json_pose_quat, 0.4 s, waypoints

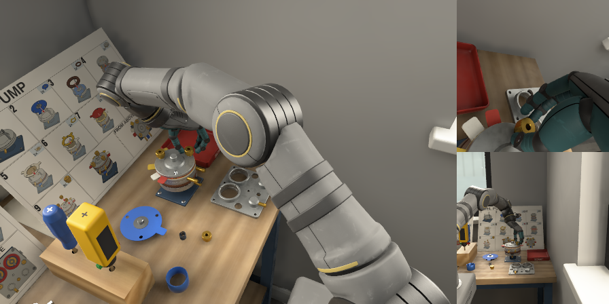R 478 -266 109, 1 0 -100, -80 -60 -1, 22, tips 13 22 105, 20 56 106, 6 56 106. Base. Camera 143 204 638, 33 -64 -69, -90 -43 -3
{"arm": {"position": [0.478, -0.266, 0.109], "rotation": [0.003, -0.893, 0.450, -0.001], "gripper": 0.022, "thumb": [0.013, 0.022, 0.105], "index": [0.020, 0.056, 0.106], "middle": [0.006, 0.056, 0.106]}, "base": [0.000, 0.000, 0.000]}

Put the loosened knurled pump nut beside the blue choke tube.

{"arm": {"position": [0.477, -0.263, 0.108], "rotation": [0.000, -0.844, 0.536, 0.003], "gripper": 0.021, "thumb": [0.014, 0.022, 0.105]}}
